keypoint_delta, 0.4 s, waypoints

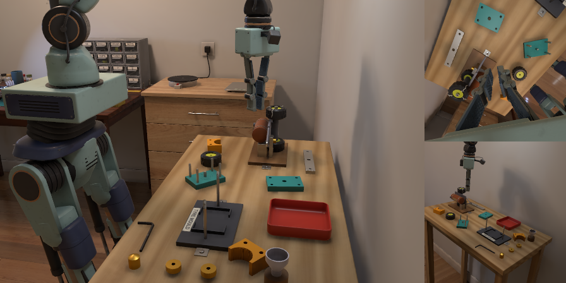R 107 247 967, 0 100 0, -81 -1 -58, 14. Base. Camera 430, -1 34 94, 100 1 0

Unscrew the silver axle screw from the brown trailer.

R564504598500499504504500499 B500500500
